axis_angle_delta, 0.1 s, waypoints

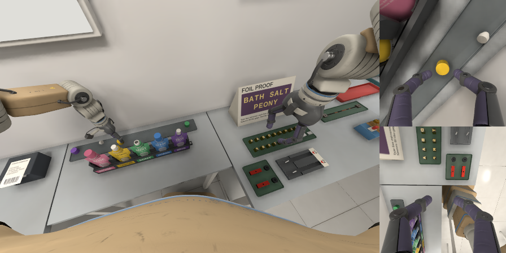R 308 -277 300, 0 0 -100, -96 -26 0, 41, tips 0 -29 146, 0 28 147. L 424 389 54, 0 0 -100, 55 84 0, 40, tips 0 29 146, 0 -28 147. Base. Head 0 55. Camera 89 1 646, 57 0 -82, 0 -100 0

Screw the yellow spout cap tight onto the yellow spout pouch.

right position: 0.0 0.0 0.0; rotation: -0.82 -0.46 -0.34 0.2; gripper: 4.1; index: 0.0 0.2 0.1
left position: 0.0 0.0 -2.3; gripper: 4.0; thumb: 0.0 0.0 0.0; index: 0.0 0.0 0.0
base: 0.0 0.0 0.0
head: 0.7 -0.2
